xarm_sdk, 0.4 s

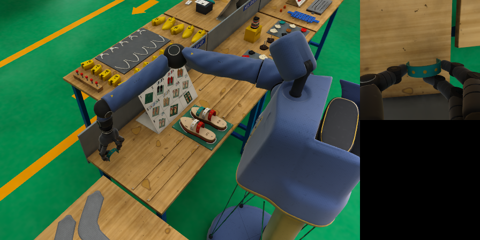R 853 188 74, 1 0 -100, 33 94 0, 49, tips 0 -37 176, 15 51 179, -15 17 173. Base. Camera 52 930 1484, 30 -59 -74, -89 -46 0
arm.set_servo_cartesian([853.1, 187.7, 74.1, 179.8, 0.3, 160.7])
arm.set_gripper_position(272)
arm.move_thumb(0.0, -37.0, 175.5)
arm.move_index(15.2, 51.3, 178.5)
arm.move_middle(-15.2, 17.1, 173.2)
base.move(0.0, 0.0, 0.0)

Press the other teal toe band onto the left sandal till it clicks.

arm.set_servo_cartesian([797.0, 99.2, 81.6, 179.5, -0.8, 160.6])
arm.set_gripper_position(198)
arm.move_thumb(0.0, -18.2, 170.8)
arm.move_index(15.2, 16.1, 171.5)
arm.move_middle(-15.2, 20.1, 174.2)
base.move(0.0, 0.1, 0.0)
